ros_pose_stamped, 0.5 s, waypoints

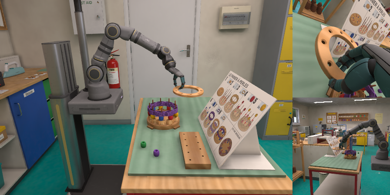R 550 -46 166, 1 -1 -100, 68 -74 2, 23, tips 13 21 104, 20 57 105, 6 57 105. Base. Camera 438 -1157 495, -7 94 -33, 100 6 -3
pose: {position: {x: 0.5497, y: -0.0455, z: 0.1662}, orientation: {x: 0.932, y: 0.363, z: 0.005, w: 0.008}}
gripper: {position: 0.0227}
thumb: {thumb_x: 0.0129, thumb_y: 0.0215, thumb_z: 0.1039}
index: {index_x: 0.0202, index_y: 0.0569, index_z: 0.1054}
middle: {middle_x: 0.0056, middle_y: 0.0566, middle_z: 0.1052}
base: {forward: 0.0000, left: 0.0000, turn_left: 0.000}

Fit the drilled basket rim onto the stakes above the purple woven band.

pose: {position: {x: 0.4749, y: -0.0952, z: 0.1649}, orientation: {x: 0.996, y: 0.090, z: -0.003, w: 0.020}}
gripper: {position: 0.0079}
thumb: {thumb_x: 0.0138, thumb_y: 0.0319, thumb_z: 0.1014}
index: {index_x: 0.0196, index_y: 0.0514, index_z: 0.1041}
middle: {middle_x: 0.0052, middle_y: 0.0504, middle_z: 0.1031}
base: {forward: 0.0001, left: 0.0002, turn_left: 0.000}
